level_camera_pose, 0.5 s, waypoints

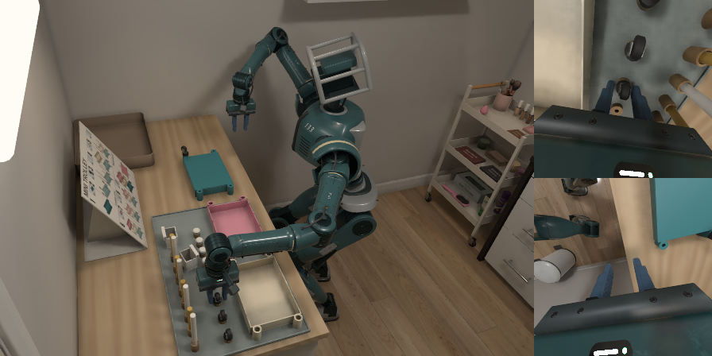R -53 900 1486, -1 100 0, -94 -1 -35, 36. L -76 1015 737, -1 100 0, -94 -1 -34, 31. Base. Camera 1049, 4 61 79, 100 -7 0
R487725622499600500406499465036 L481754434499600500406499466031 B500500500

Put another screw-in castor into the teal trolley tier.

L481754434499600500406499466000
